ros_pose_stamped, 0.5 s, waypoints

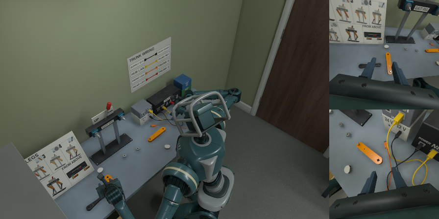R 355 -339 103, 41 37 -84, 57 -81 -8, 42. L 394 364 243, 66 -41 -64, -54 -84 -1, 45. Base. Camera -195 834 1443, 33 -63 -70, -89 -46 -1
right_pose: {position: {x: 0.3551, y: -0.3395, z: 0.1031}, orientation: {x: -0.917, y: -0.279, z: -0.259, w: 0.121}}
right_gripper: {position: 0.0420}
left_pose: {position: {x: 0.3941, y: 0.3640, z: 0.2426}, orientation: {x: 0.867, y: -0.255, z: 0.412, w: 0.113}}
left_gripper: {position: 0.0447}
base: {forward: 0.0000, left: 0.0000, turn_left: 0.000}

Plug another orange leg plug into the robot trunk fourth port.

right_pose: {position: {x: 0.4151, y: -0.2759, z: 0.0683}, orientation: {x: -0.918, y: -0.189, z: -0.339, w: 0.077}}
left_pose: {position: {x: 0.3941, y: 0.3640, z: 0.2425}, orientation: {x: 0.867, y: -0.255, z: 0.412, w: 0.113}}
